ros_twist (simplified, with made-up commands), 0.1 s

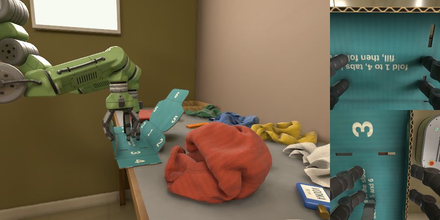R 482 -65 50, 4 0 -100, -100 -1 -4, 56, tips 18 -35 146, 18 37 146, -18 39 146, -18 -35 146. L 528 51 17, 0 0 -100, 1 100 0, 93, tips 19 55 147, 18 -54 146, -18 -57 146, -18 55 147. Base. Camera 428 -741 241, 30 94 -16, 95 -30 0

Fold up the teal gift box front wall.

right_twist: {linear: {x: -0.015, y: -0.004, z: -0.048}, angular: {x: -0.02, y: 0.66, z: 0.00}}
right_gripper: {position: 0.054}
right_thumb: {thumb_x: 0.000, thumb_y: 0.000, thumb_z: 0.000}
right_index: {index_x: 0.000, index_y: -0.010, index_z: 0.003}
right_middle: {middle_x: 0.000, middle_y: 0.000, middle_z: 0.000}
right_ring: {ring_x: 0.000, ring_y: 0.000, ring_z: 0.000}
left_twist: {linear: {x: 0.000, y: 0.000, z: 0.000}, angular: {x: 0.00, y: 0.00, z: 0.00}}
left_gripper: {position: 0.099}
left_thumb: {thumb_x: 0.000, thumb_y: 0.000, thumb_z: 0.000}
left_index: {index_x: 0.000, index_y: 0.000, index_z: 0.000}
left_middle: {middle_x: 0.000, middle_y: 0.000, middle_z: 0.000}
left_ring: {ring_x: 0.000, ring_y: 0.000, ring_z: 0.000}
cmd_vel: {linear: {x: 0.000, y: 0.000}, angular: {z: 0.00}}
